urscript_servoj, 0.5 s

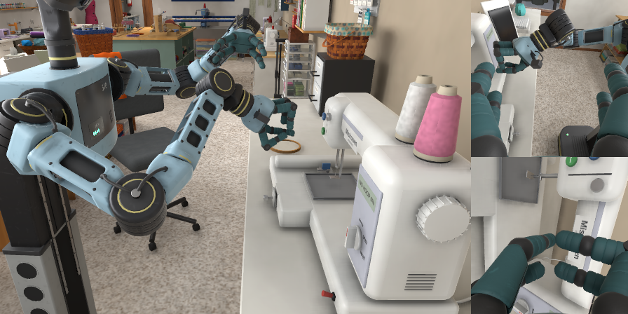R joints 62 23 -50 108 -151 81 -137, 599 -21 279, 79 28 -55, 53 16 83, 0, tips 1 0 133, 19 13 106, -19 13 106, -19 -13 106. L joints 64 49 -25 89 -47 89 -129, 467 166 429, -6 -96 -28, -99 4 10, 112, tips 19 66 131, 19 -66 131, -19 -66 131, -19 66 131. Torso joints 815. Camera 512 -864 587, -5 91 -41, 100 5 0
servoj([1.0793, 0.3958, -0.8809, 1.8876, -2.6303, 1.4191, -2.3947]) # right
rq_move(255) # right
set_thumb([0.001, 0.000, 0.133]) # right
set_index([0.019, 0.013, 0.106]) # right
set_middle([-0.019, 0.013, 0.106]) # right
set_ring([-0.019, -0.013, 0.106]) # right
servoj([1.1249, 0.8500, -0.4312, 1.5533, -0.8276, 1.5557, -2.2447]) # left
rq_move(0) # left
set_thumb([0.019, 0.066, 0.131]) # left
set_index([0.019, -0.066, 0.131]) # left
set_middle([-0.019, -0.066, 0.131]) # left
set_ring([-0.019, 0.066, 0.131]) # left
set_torso([0.815])

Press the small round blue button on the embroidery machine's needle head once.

servoj([1.2835, 0.1664, -1.0324, 1.5759, -2.6440, 1.2385, -2.3705]) # right
set_middle([-0.019, 0.012, 0.106]) # right
set_ring([-0.019, -0.012, 0.106]) # right
servoj([1.1261, 0.8497, -0.4311, 1.5539, -0.8274, 1.5552, -2.2432]) # left
